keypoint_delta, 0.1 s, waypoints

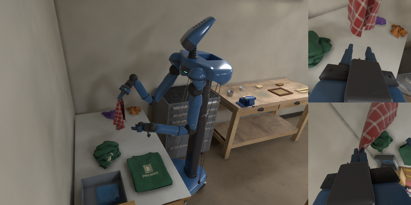R -286 814 1559, -57 79 -25, 82 53 -20, 6. L -141 1033 1439, -70 41 58, 64 -1 77, 40. Base. Camera 1206, 1 48 88, 100 -3 0

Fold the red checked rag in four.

R499500500504502499496497501 B500499500
